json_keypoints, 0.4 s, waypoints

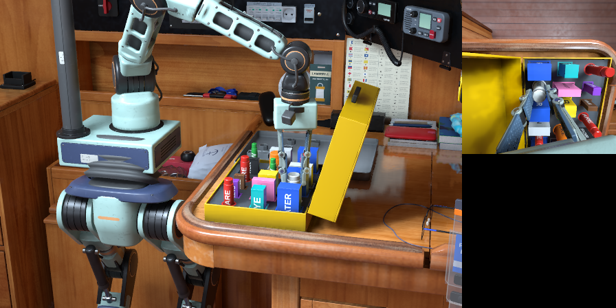R -173 -479 107, 0 0 -100, -27 96 0, 30. Base. Camera -1704 -760 720, 91 26 -34, 27 -96 -1
{"arm": {"points": [-172.6, -479.1, 227.1, -165.8, -503.1, 107.1, -179.3, -454.9, 107.2]}, "base": [0.0, 0.0, 0.000]}

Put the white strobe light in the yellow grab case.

{"arm": {"points": [-172.7, -478.9, 214.3, -166.8, -500.2, 94.3, -178.7, -457.4, 94.3]}, "base": [0.1, 0.0, 0.000]}
